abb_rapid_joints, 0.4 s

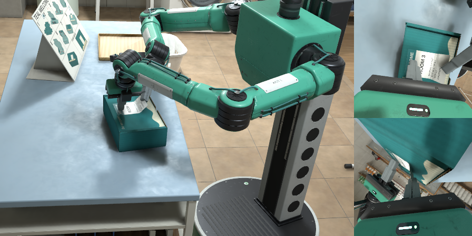R joints 63 53 -73 127 -133 36 -21, 559 -67 105, 54 71 -44, -70 10 -70, 0. L joints 88 13 -86 76 99 -77 -37, 645 -69 90, -5 -35 -94, -99 14 0, 0. Torso joints 578. Camera 1211 1299 993, -42 -73 -54, -89 45 8
T_ROB_R: MoveAbsJ [62.9,52.6,-72.6,126.5,-133.4,36.4,-20.7], vmax, fine, tool0;
T_ROB_R: g_MoveTo 0.2;
T_ROB_L: MoveAbsJ [88.1,13.2,-85.6,75.8,99.1,-76.7,-36.6], vmax, fine, tool0;
T_ROB_L: g_MoveTo 0.0;
Set_torso [578.0];

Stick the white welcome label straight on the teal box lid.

T_ROB_R: MoveAbsJ [62.9,52.6,-72.5,126.5,-133.3,36.3,-20.7], vmax, fine, tool0;
T_ROB_R: g_MoveTo 16.2;
T_ROB_L: MoveAbsJ [87.7,13.0,-85.9,75.5,99.0,-76.6,-36.7], vmax, fine, tool0;
